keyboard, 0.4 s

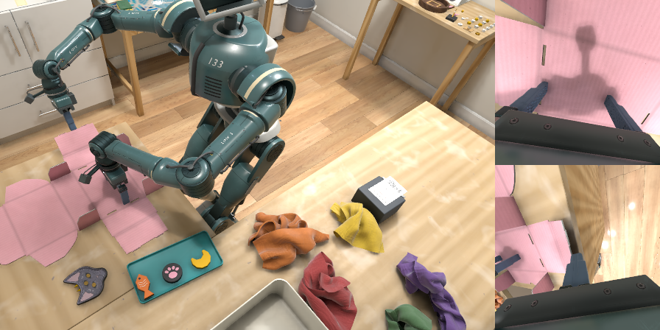R -528 932 904, 22 94 -27, -59 35 73, 0. L -327 970 676, 0 100 0, -64 0 77, 107. Base. Camera 985, 8 76 64, 99 -10 0

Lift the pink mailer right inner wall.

R> d21 r24 s27 k5 l3
